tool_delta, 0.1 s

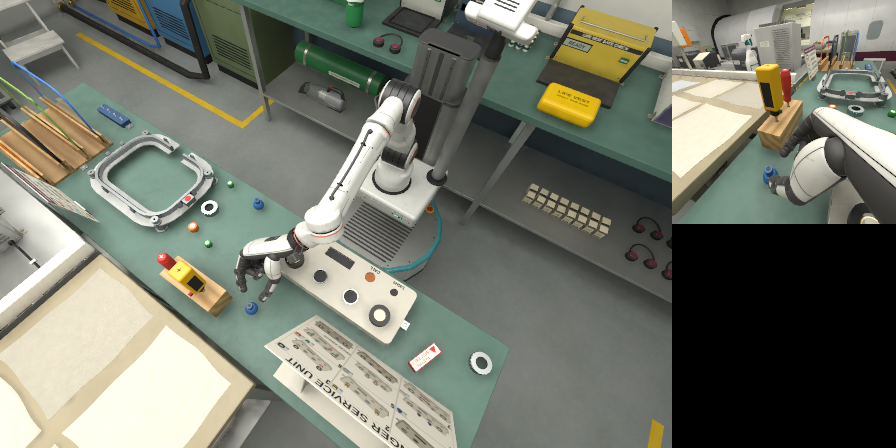R -221 851 274, -27 77 -58, -91 0 42, 21, tips 22 36 177, 22 96 178, 9 61 105, -14 57 93, -30 56 84. Base. Camera 926, 1 87 49, 100 -1 0

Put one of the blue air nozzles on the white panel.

R500501508500500500501t500500500i499500500m500500500r500500500l500500500 B500500500
